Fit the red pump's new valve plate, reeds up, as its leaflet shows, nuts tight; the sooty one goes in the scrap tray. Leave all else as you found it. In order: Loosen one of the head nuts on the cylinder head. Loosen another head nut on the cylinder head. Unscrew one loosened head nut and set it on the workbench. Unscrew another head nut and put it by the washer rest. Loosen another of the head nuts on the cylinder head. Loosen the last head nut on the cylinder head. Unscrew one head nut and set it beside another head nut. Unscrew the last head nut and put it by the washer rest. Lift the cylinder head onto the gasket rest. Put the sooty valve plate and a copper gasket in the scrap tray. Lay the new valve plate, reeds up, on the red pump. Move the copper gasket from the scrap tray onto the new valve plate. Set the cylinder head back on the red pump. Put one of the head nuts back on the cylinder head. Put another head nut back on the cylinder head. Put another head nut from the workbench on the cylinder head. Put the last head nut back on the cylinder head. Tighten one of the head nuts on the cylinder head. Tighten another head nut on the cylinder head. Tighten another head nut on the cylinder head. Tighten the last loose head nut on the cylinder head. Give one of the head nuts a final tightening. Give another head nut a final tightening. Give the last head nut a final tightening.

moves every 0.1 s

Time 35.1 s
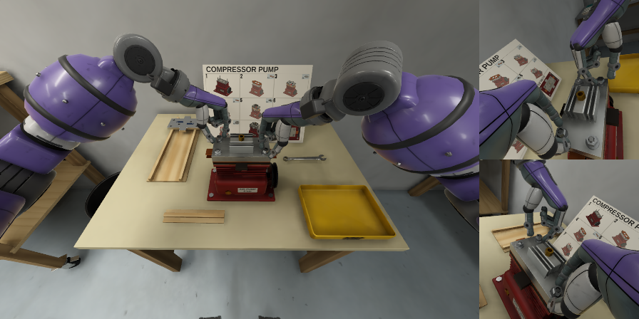C548 R516570323481598490451500587010t514529624i515564625m506544574r490540566e599557279 L486570336512598484421500439010t515471624i515435625m506456574r490460566e407553287 E500548

L501501500500502500500
Ri500495500 Li500504500
Rt500505500i500500499 Lt500496500
Rt500505500 Lt500496500i500499500
Rt500505500 Lt500496500i500499500
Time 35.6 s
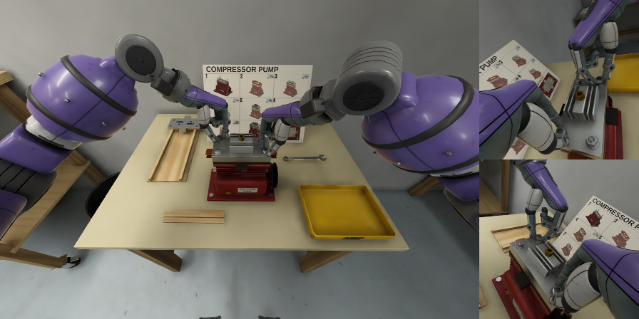C548 R516570324481598490451500587001t515537625i515563625m506544574r490540566e599557279 L486570336512598484420500440002t515464625i515438626m506457574r490460566e407554288 E500548

R500500500t500502500 Lt500499500i500502500
Rt501505498i501494499r500500499 Lt501494498i501508498m500500499r500500499
Rt502510496i502488497m500500497r500500497 L500500500t501489496i502513496m500500497r500500497
Rt502514495i502485496 Lt502486495i503515495
Rm500500497r500500497 Lm500500497r500500497
Rm500500497r500500497 Lm500500497r500500497
Rt501514495m500500497 Lm500500497
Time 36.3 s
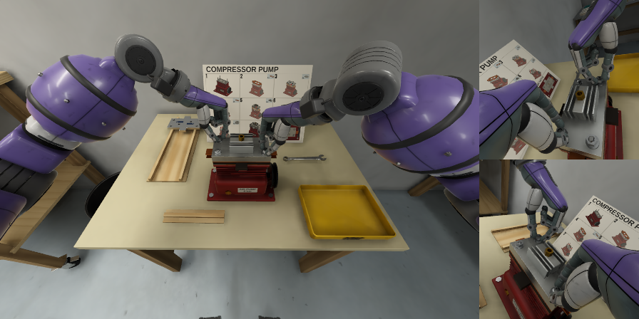C548 R516570324481598490451500587000t515538624i515561625m506544571r490540562e599557279 L486570336512598484420500440000t515463624i517440625m506456570r490460562e407554288 E500548

Rm500500497r500500497 Lm500500497r500500497
hold
Rm500500497r500501497 Lm500500497r500499497
hold
hold
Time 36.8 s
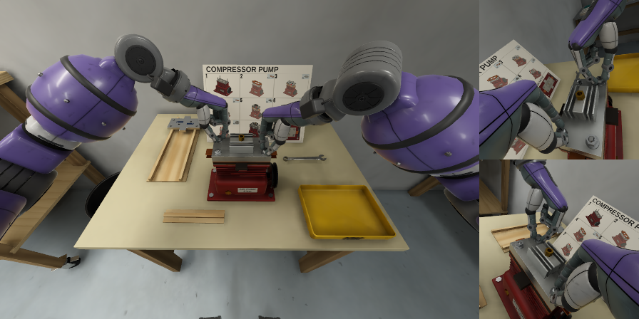C548 R516570324481598490451500587000t515538624i515561625m506544566r490541558e599557279 L486570336512598484420500440000t515463624i517440625m506456566r490459558e407554288 E500548

R501500499m500500497r500501498 L500500499m500500497r500499498
hold
hold
R500499500 L500499499m500499499r500499499
L500498499
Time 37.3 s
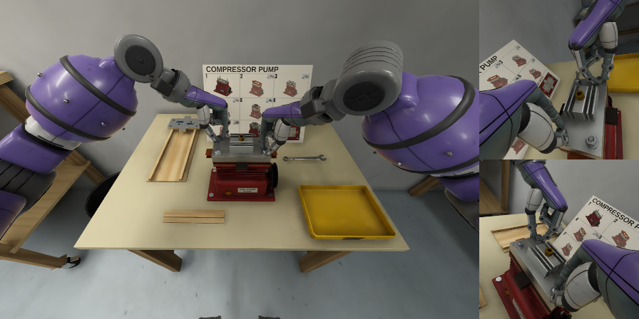C548 R516570323481598490451500587000t515538624i515561625m506544563r490542556e599557279 L486570336512598484420500440000t514462624i517440625m506456563r490457556e407554287 E500548

Le498496500
R500498499
L500498500
hold
Lt504487496
